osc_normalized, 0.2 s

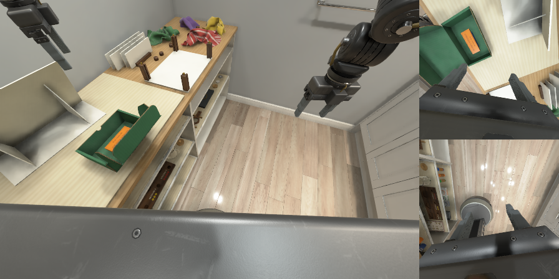R 472 -322 213, 0 0 -100, 0 -100 0, 72. L 550 448 342, 0 0 -100, 85 52 0, 94. Base. Head 2 57. Camera 121 1 579, 54 2 -84, 4 -100 0

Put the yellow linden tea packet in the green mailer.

[0.000, 0.003, 0.001, 0.000, 0.000, 0.000, -0.32, -0.005, 0.006, 0.001, 0.000, 0.000, 0.000, -0.71, 0.003, 0.000, 0.078, 0.000, 0.000]
